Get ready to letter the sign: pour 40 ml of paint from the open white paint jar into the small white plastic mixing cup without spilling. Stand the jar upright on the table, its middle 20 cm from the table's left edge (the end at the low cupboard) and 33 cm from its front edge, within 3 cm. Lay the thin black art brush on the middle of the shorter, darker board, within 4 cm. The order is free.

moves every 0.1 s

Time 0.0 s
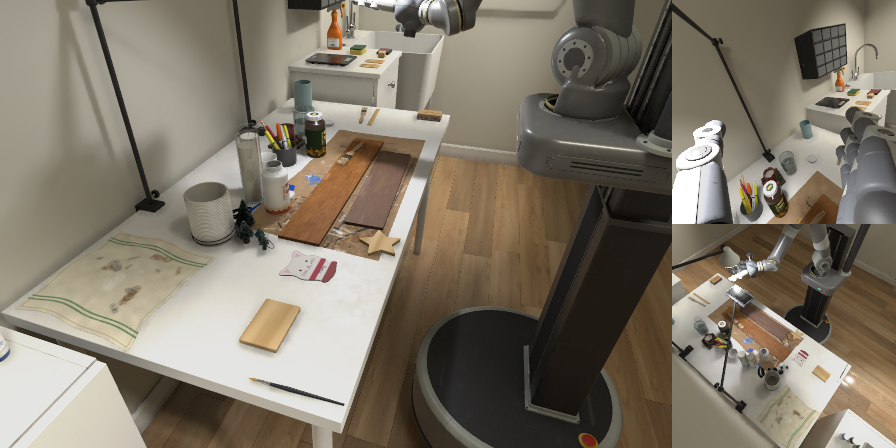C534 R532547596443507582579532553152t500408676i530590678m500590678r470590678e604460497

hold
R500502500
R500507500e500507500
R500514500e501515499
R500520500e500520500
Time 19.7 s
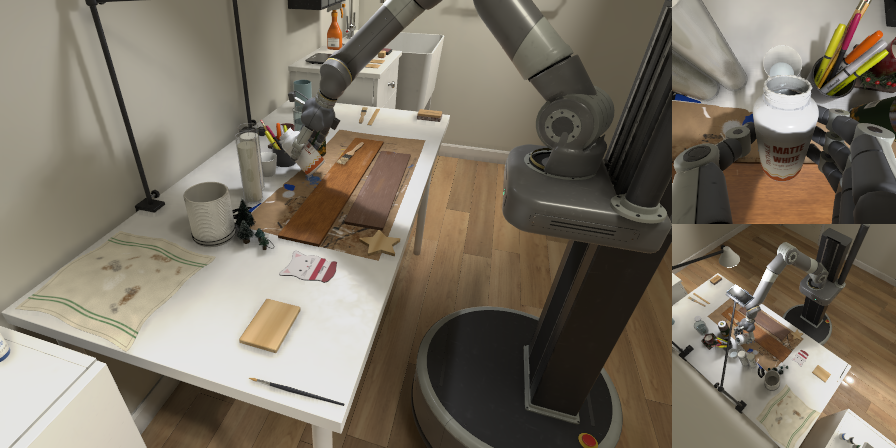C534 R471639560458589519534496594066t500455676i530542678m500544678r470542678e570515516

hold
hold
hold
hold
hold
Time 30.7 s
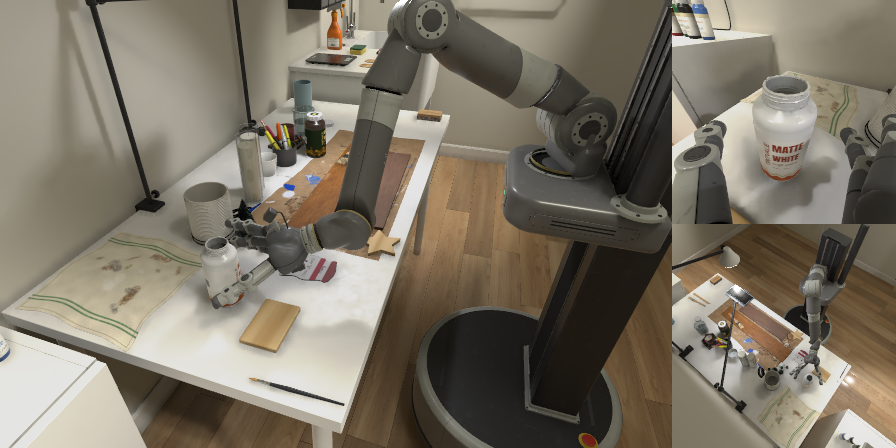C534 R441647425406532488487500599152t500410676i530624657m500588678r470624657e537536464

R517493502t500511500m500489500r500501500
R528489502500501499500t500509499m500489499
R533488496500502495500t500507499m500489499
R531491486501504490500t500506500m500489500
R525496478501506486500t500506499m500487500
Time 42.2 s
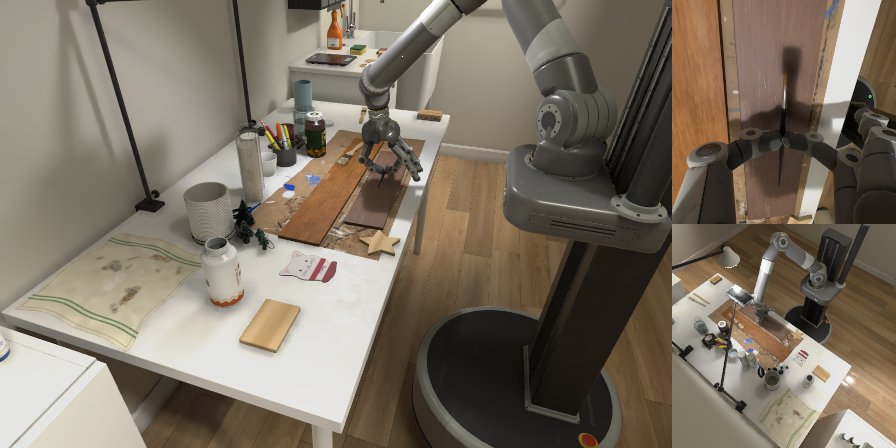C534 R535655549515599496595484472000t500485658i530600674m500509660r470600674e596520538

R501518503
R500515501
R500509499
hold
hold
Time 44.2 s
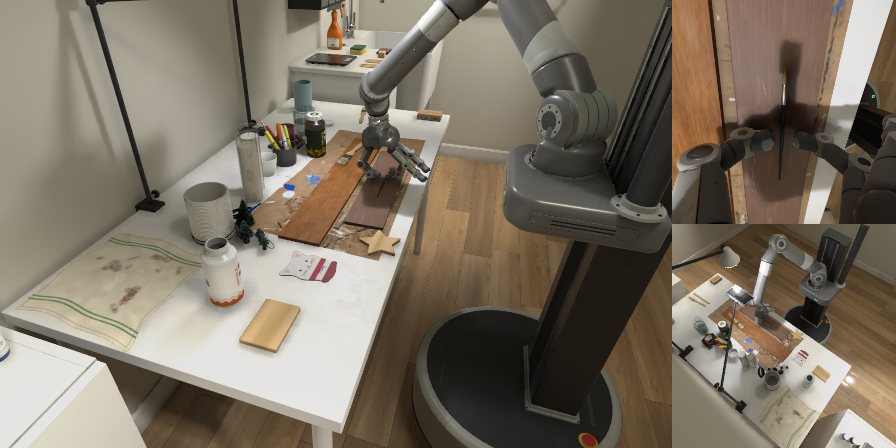C534 R536658550515599496594484471025t500475658i530624657m500523660r470622659e595521539

R500470500t500482509m500517509r500505496e516489495
R500462500m500511507r500505496e521488495
R501461501t500493505e520488495
R500465499e517491497
R500475500e513495498
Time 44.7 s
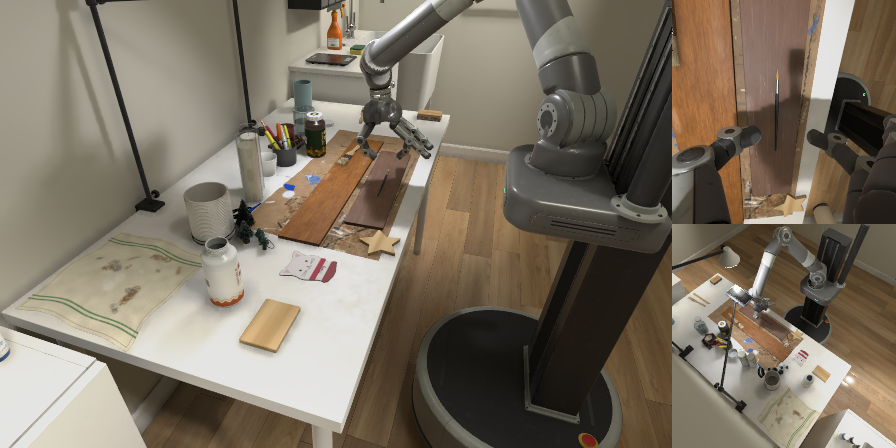C534 R536639550515599496594485471059t500458667i530625657m500540669r470625657e605514536

R500484500e508499500
R500492500e504501501
Rt500500499e501501501
hold
hold
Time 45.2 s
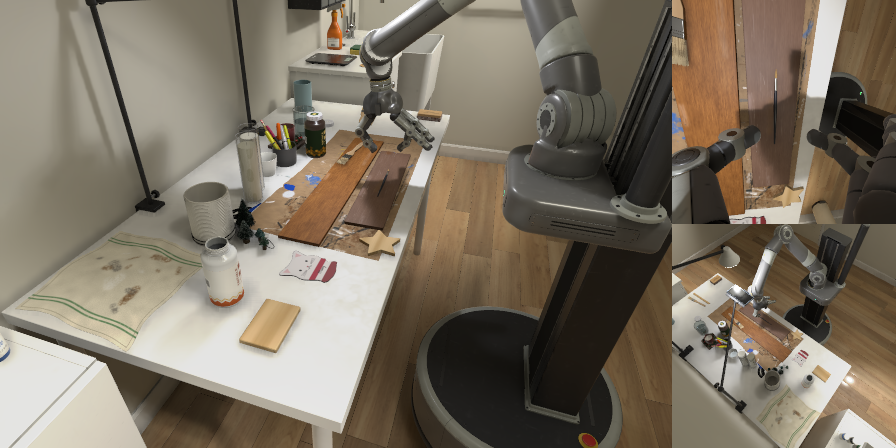C534 R536634550515599495594484471060t500457667i530625657m500540669r470625657e608514536

hold
hold
hold
hold
hold
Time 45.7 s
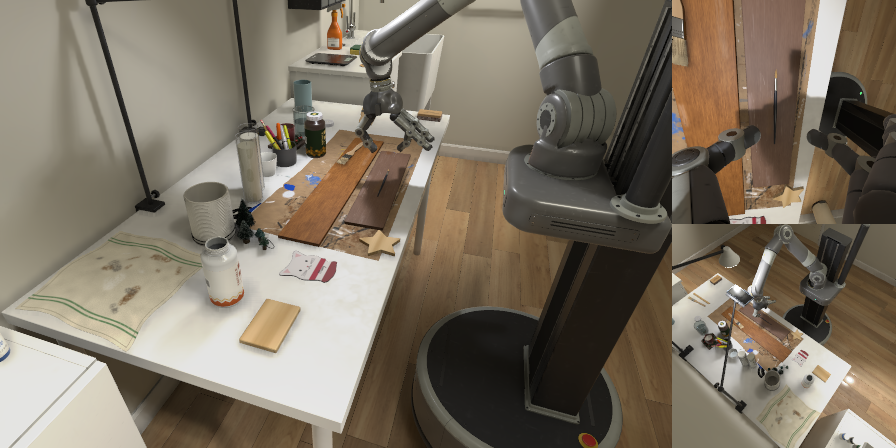C534 R536634550515599495594484471060t500457667i530625657m500540669r470625657e608514536

hold
hold
hold
hold
hold
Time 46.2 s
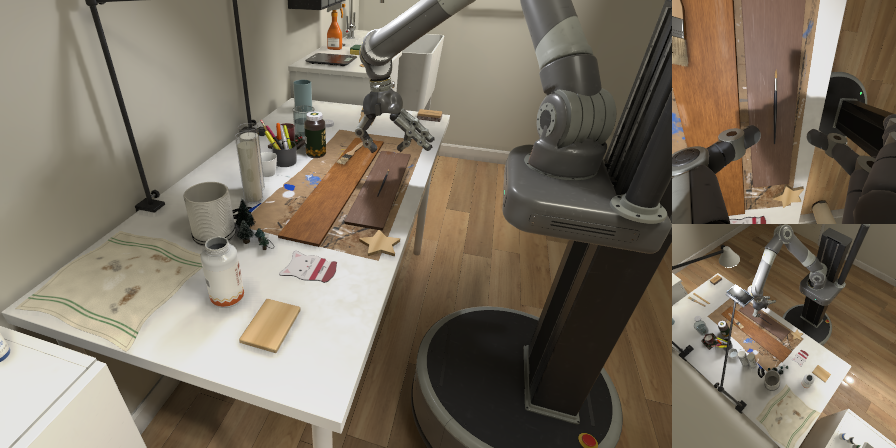C534 R536634550515599495594484471060t500457667i530625657m500540669r470625657e608514536

hold
hold
hold
hold
hold
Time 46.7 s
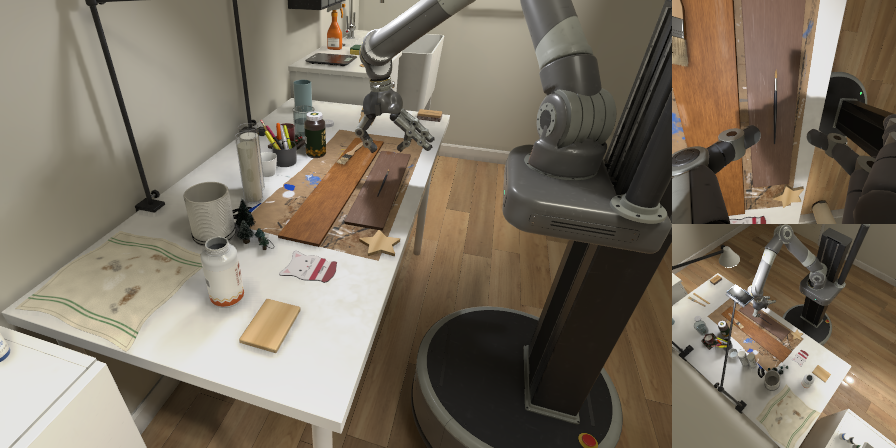C534 R536634550515599495594484471060t500457667i530625657m500540669r470625657e608514536

done
